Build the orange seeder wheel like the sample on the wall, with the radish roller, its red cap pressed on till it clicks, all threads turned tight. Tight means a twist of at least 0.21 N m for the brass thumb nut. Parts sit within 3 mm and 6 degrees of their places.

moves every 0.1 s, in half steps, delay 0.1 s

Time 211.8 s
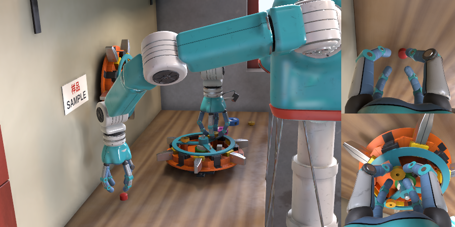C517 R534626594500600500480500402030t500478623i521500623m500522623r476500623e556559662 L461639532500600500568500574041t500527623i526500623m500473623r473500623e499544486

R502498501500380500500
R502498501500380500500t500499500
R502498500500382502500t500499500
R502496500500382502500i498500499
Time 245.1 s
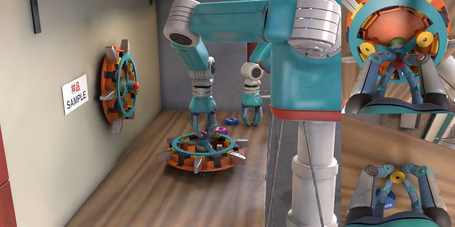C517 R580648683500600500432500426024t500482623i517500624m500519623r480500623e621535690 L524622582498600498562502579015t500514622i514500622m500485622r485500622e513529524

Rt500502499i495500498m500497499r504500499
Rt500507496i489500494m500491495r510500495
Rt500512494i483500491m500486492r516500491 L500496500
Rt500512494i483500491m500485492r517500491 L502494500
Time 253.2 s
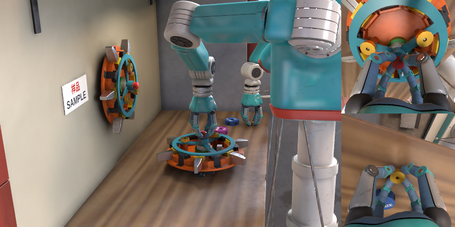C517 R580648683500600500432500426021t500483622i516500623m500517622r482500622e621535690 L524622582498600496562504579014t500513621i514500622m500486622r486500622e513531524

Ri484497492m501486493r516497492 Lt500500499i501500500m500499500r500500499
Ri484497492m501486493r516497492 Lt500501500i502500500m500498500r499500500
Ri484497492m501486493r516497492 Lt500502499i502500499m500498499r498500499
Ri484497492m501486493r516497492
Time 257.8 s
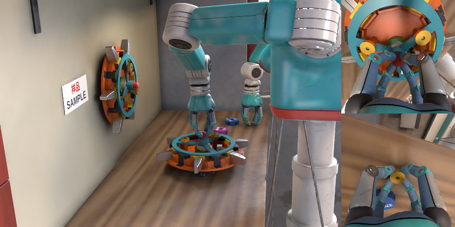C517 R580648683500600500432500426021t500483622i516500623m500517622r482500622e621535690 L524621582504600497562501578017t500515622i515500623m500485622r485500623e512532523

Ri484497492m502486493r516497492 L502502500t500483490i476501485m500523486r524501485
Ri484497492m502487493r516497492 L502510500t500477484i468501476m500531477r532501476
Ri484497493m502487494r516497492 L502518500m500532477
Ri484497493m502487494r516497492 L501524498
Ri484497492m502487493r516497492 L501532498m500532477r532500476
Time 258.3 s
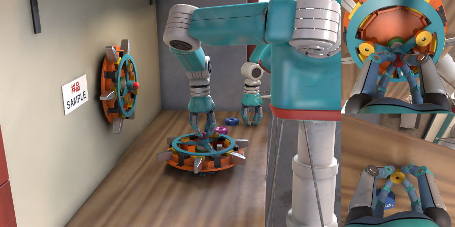C517 R580647682500600500432500426021t500483622i516500623m500517622r482500622e621535690 L524622582503600497562500579015t500513622i514500622m500485622r485500622e512533523

Ri484497492m502486493r516497492 L501538498t500478486m500532476
Ri484497492m502486494r516497492 L501534498
Ri484497492m502487494r516497492
Ri484497492m502487494r516497492
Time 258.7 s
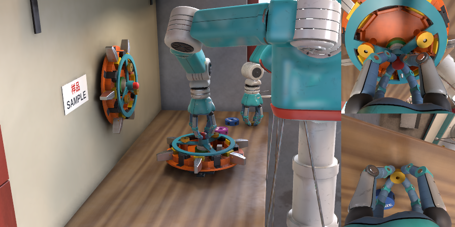C517 R581647682500600500432500426021t500483622i516500623m500517622r482500622e621535690 L524623582503600497562500579014t500513621i513500621m500485621r486500621e512534523

Ri484497491m502486493r516497492
Ri484497491m502486493r516497492
Ri484497492m502486493r516497492 L501528498
Ri484497492m502486493r516497492 L501518498
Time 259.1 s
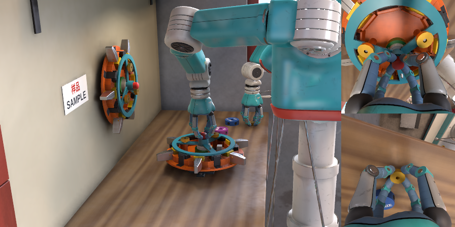C517 R581647682500600500432500426021t500483622i516500623m500517622r482500622e621535690 L524623582503600497562500578014t500513621i513500620m500485621r486500621e512534523

Ri484497492m502486493r516497492 L501510498
Ri484497492m502486493r516497492 L501502498
Ri484497492m502486493r516497492 L501498498
Ri484497492m502486493r516497492 L501496498
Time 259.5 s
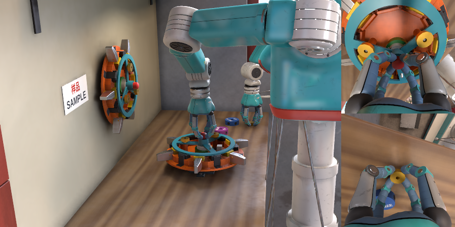C517 R580648683500600500432500426021t500483622i516500623m500517622r482500622e621535690 L524623582504600497562500578014t500513621i513500621m500485621r486500622e512533523

Ri484497492m502486493r516497492 L501494498
Ri484497492m502486493r516497492
Ri484497492m502487493r516497492
Ri484497492m502487493r516497492
Ri484497492m502487494r516497492
R501488498i484497492m502487494r516497492 L501496498t500488493i483500490m500518490r518500490
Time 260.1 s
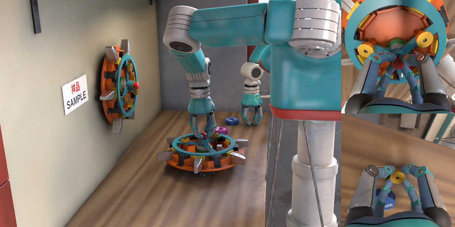C517 R580648683500600500432500426021t500483622i516500623m500517622r482500622e621535690 L524623582504600497562500579014t500513622i514500621m500485621r486500622e512533523

R500470498500498500500i484497492m502487494r516497492 L501498498t500501500i499500500m500501500r501500500
R491458480500484500500i484497492m502487494r516497492 L501500498t500502500i501500500m500499500r499500500
R476458446500460500500i484497492m502487494r516497492 Lt500502500i502500500m500498500r498500500
R464464420500440502500i484497492m502487494r516497492 L500490500t500502500i502500500m500497500r497500500
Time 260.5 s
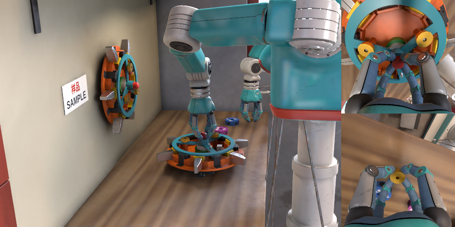C517 R579642679500600500439500421021t500483622i516500623m500517622r482500622e622531690 L524623582503600497562500579019t500516622i516500622m500483622r484500623e512533523

R456470406500430502500i484497492m502487494r516497492 L500472500t500502500i502500500m500498500
R455472400500426500500i484497492m502487494r516497492 L484460485t500508500i508500500m500492500r492500500
R455472400500426500500i484497492m502487494r516497492e451538502 L458462463t500511501i511500501m500491501r490500501
R455472400500426500500i484497492m502487494r516497492e442540500 L432476443502500501500m500491501r491500500
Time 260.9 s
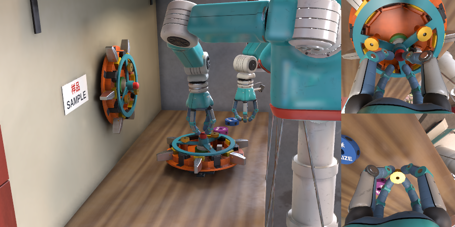C517 R569635659500600500487500401021t500483622i516500623m500517622r482500622e617535690 L522618580503600496562501578029t500521622i521500622m500478622r479500623e511530521

R455472400500426502500i484497492m502487494r516497492e435544495 L417492432503500503500t500505501i506500501r494500500
R457472399499426502500i484497492m502487494r516497492 L412500427r497500500
R457472401498426500500i484497492m502487494r516497492 L413504425502500501500t500501500
R457472401500426500500i484497492m502487494r516497492 L416502426503500503500t500501500i501500500
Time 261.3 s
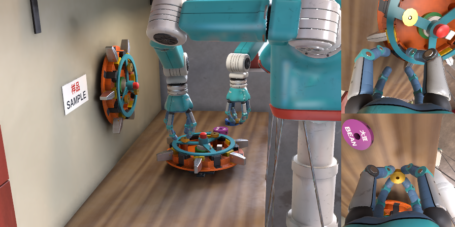C517 R559630638500600500542500409021t500483622i516500623m500517622r482500622e603544689 L504616566502600498562500578043t500528623i528500623m500472623r472500623e503526506

R457472399500426500500i484497492m502487494r516497492 L417502430m500499500
R457472399500426500500i484497492m502487494r516497492 L432504443500500502500
R455474402500426502500i484497492m502487494r516497492 L455508462
R457474401500426502500i484497492m502487494r516497492 L478506479500500502500
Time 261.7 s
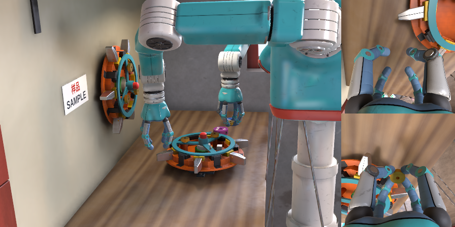C517 R549624616500600500584500446021t500483622i516500623m500517622r482500622e581553681 L488617552501600500562500578045t500529623i529500623m500471623r471500623e499527492

R458474403500426500500i484497492m502487494r516497492 L492502492
R457472401500424500500i484497492m502487494r516497492 L500498498
R457472401498424500500i484497492m502487494r516497492
R457472401499426502500i484497492m502487494r516497492
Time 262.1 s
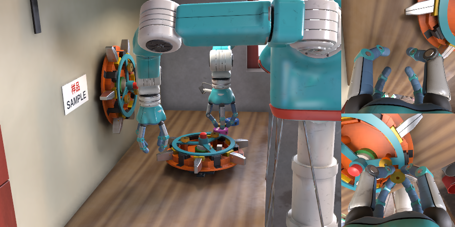C517 R540619594501600500600499500021t500483622i516500623m500517622r482500622e558555666 L486618550500600500562500578045t500529623i529500623m500471623r471500623e498527490

R455474402500426502500i484497492m502487494r516497492
R461486409500432502500i484497492m502487494r516497492
R467508424500444500500i484497492m502487494r516497492
R479526449498462500500i484497492m502487494r516497492
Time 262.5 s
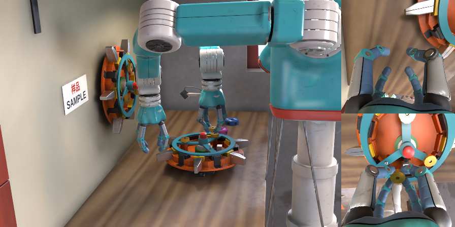C517 R530616574500600501587500550021t500483622i516500623m500517622r482500622e542551646 L486618550500600500562500578045t500529623i529500623m500471623r471500623e498527490

R490532478498480500500i484497492m502487494r516497492
R499526494i484497492m502487494r516497492
R501512498i484497492m502487494r516497492
Ri484497492m502487494r516497492
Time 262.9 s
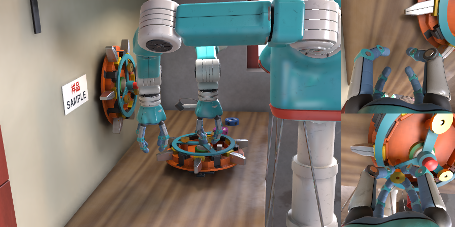C517 R528622569501600500579500561021t500483622i516500623m500517622r482500622e540554639 L486618550500600500562500578045t500529623i529500623m500471623r471500623e498527490

Ri484497492m502487494r516497492
Ri484497492m502487494r516497492
Ri484497492m502487494r516497492
Ri484497492m502487494r516497492
R502496501i483497492m502487494r516497492
Ri483497492m502487494r516497492
Ri483497491m502487494r516497492
